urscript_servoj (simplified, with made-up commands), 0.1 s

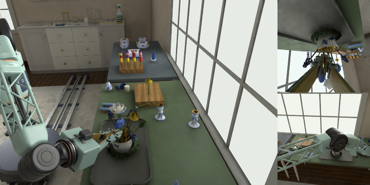R joints 58 81 50 61 90 59, 778 -624 130, 58 73 -36, -71 67 22, 1. Torso joints 158. Base. Camera 849 -1296 689, 4 88 -48, 100 -6 -3
servoj([1.0047, 1.4072, 0.8784, 1.0727, 1.5670, 1.0287])
rq_move(253)
set_torso([0.158])
set_base([0.000, 0.000, 0.0000])

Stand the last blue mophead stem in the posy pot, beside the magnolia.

servoj([1.0052, 1.4079, 0.8793, 1.0715, 1.5656, 1.0273])
rq_move(237)
